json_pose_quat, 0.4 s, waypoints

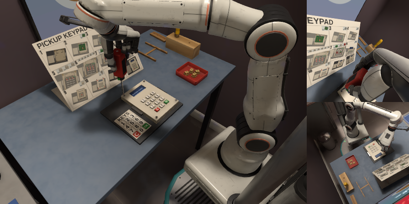R 546 230 1066, 2 2 -100, 56 -83 -1, 35, tips 26 36 176, 33 93 178, 9 92 177, -14 61 80, -31 59 72. Base. Camera -52 531 1542, 54 -43 -73, -61 -79 1
{"arm": {"position": [0.546, 0.230, 1.066], "rotation": [0.009, -0.956, -0.294, -0.011], "gripper": 0.035, "thumb": [0.026, 0.036, 0.176], "index": [0.033, 0.093, 0.178], "middle": [0.009, 0.092, 0.177], "ring": [-0.014, 0.061, 0.080], "little": [-0.031, 0.059, 0.072]}, "base": [0.000, 0.000, 0.000]}

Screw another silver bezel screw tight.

{"arm": {"position": [0.546, 0.229, 1.068], "rotation": [0.009, -0.956, -0.293, -0.011], "gripper": 0.020, "thumb": [0.025, 0.075, 0.163], "index": [0.030, 0.073, 0.172], "middle": [0.008, 0.076, 0.170], "little": [-0.030, 0.059, 0.073]}}
